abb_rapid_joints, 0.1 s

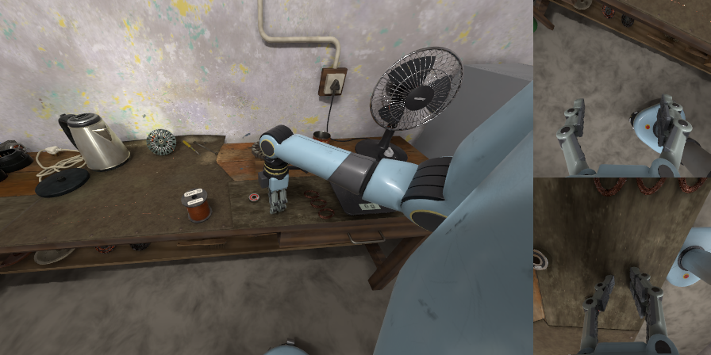R joints 0 23 90 23 -89 -61, 365 -389 9, 0 0 -100, -87 49 0, 27. L joints 11 10 106 20 -95 162, 489 247 161, 34 -18 -92, -41 -91 3, 104. Torso joints 545. Camera 125 -64 472, 49 -58 -65, -77 -64 0
T_ROB_R: MoveAbsJ [-0.2,23.2,89.7,23.3,-89.0,-60.6], vmax, fine, tool0;
T_ROB_R: g_MoveTo 26.7;
T_ROB_L: MoveAbsJ [10.8,9.7,106.2,20.1,-95.0,162.0], vmax, fine, tool0;
T_ROB_L: g_MoveTo 104.0;
Set_torso [545.1];

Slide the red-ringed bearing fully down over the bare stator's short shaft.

T_ROB_R: MoveAbsJ [0.6,23.1,89.9,23.1,-89.9,-60.6], vmax, fine, tool0;
T_ROB_R: g_MoveTo 47.8;
T_ROB_L: MoveAbsJ [10.8,9.7,106.1,20.1,-95.0,162.0], vmax, fine, tool0;
